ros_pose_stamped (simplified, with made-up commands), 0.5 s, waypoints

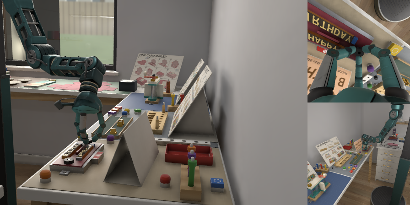R 518 -138 42, 1 -1 -100, -23 97 -1, 21, tips 0 -17 152, 17 10 152, -17 10 152. Base. Camera 1055 -980 372, -33 92 -20, 94 35 4
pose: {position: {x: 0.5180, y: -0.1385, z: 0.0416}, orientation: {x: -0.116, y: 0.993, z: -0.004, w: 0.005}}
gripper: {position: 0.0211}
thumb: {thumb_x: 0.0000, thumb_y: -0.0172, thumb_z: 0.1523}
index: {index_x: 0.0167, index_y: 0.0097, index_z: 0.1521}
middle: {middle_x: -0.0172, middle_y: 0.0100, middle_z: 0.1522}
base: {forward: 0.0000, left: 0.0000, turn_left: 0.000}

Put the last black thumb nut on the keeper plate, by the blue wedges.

pose: {position: {x: 0.5184, y: -0.1387, z: 0.0420}, orientation: {x: -0.112, y: 0.994, z: 0.000, w: 0.001}}
gripper: {position: 0.0327}
thumb: {thumb_x: 0.0000, thumb_y: -0.0256, thumb_z: 0.1528}
index: {index_x: 0.0226, index_y: 0.0127, index_z: 0.1526}
middle: {middle_x: -0.0232, middle_y: 0.0131, middle_z: 0.1527}
base: {forward: -0.0002, left: 0.0000, turn_left: -0.001}
